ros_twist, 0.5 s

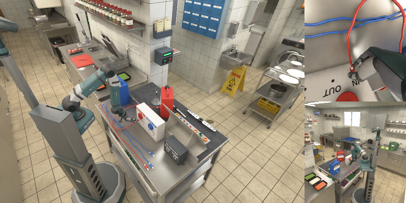R 367 -319 60, 32 -87 -37, 35 47 -81, 10, tips 15 28 124, 16 65 125, 6 43 73. Base. Camera -549 -802 1138, 72 26 -64, 34 -94 1

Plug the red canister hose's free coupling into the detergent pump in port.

twist: {linear: {x: -0.015, y: 0.008, z: 0.000}, angular: {x: -0.23, y: 0.06, z: 0.21}}
gripper: {position: 0.011}
thumb: {thumb_x: 0.000, thumb_y: 0.000, thumb_z: 0.000}
index: {index_x: 0.000, index_y: 0.000, index_z: 0.000}
middle: {middle_x: 0.001, middle_y: 0.002, middle_z: 0.002}
cmd_vel: {linear: {x: 0.000, y: 0.000}, angular: {z: 0.000}}
